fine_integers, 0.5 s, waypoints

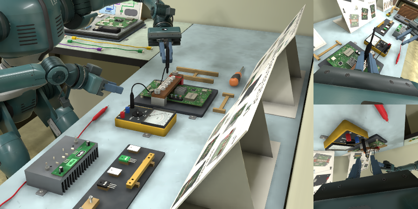R 435 2 912, 23 85 -48, -97 26 0, 28. L 459 231 941, 59 -62 -52, -73 -69 0, 11. Base. Camera 1192 -788 1413, -54 71 -46, 80 61 0
43499,206,91208,-13189,17282,7860,2792,45873,23131,94109,22394,-9674,12654,1102,0,0,0

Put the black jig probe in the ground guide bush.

43502,197,91197,-13186,17281,7865,2792,46158,23281,93109,22394,-9638,12741,0,-21,-36,3
